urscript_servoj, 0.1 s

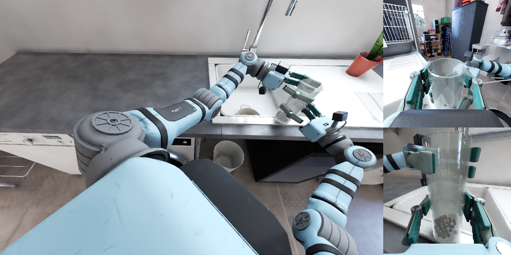R joints 43 -6 61 75 -64 107, 592 45 997, 41 91 -5, 91 -41 0, 63. L joints 61 5 45 85 -84 -73, 592 33 1068, 20 -97 -11, -98 -21 0, 64. Torso joints 307. Camera 69 52 1375, 38 40 -83, 73 -68 0
servoj([0.7492, -0.1098, 1.0576, 1.3080, -1.1228, 1.8662]) # right
rq_move(122) # right
servoj([1.0571, 0.0940, 0.7831, 1.4788, -1.4682, -1.2818]) # left
rq_move(120) # left
set_torso([0.307])

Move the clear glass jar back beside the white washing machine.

servoj([0.7510, -0.1099, 1.0573, 1.3073, -1.1231, 1.8680]) # right
rq_move(36) # right
servoj([1.0555, 0.0938, 0.7864, 1.4784, -1.4676, -1.2811]) # left
rq_move(140) # left
